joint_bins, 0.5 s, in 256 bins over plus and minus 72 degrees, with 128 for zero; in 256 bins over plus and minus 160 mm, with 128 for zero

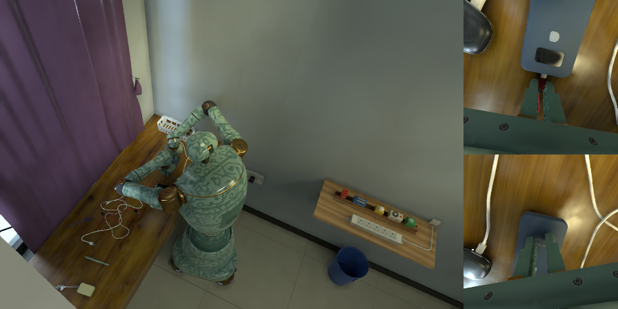R joints 113 17 -130 103 -103 62 100, 464 -89 283, 2 -1 -100, -58 -81 0, 15. L joints 77 21 -91 110 93 -100 59, 404 21 270, 5 -10 -99, -88 -48 0, 10. Torso joints 248. Base. Camera -570 743 2120, 35 -50 -80, -71 -69 12

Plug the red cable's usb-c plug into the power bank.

128 128 128 128 128 128 128 36 130 125 127 125 133 125 130 12 128 128 128 128
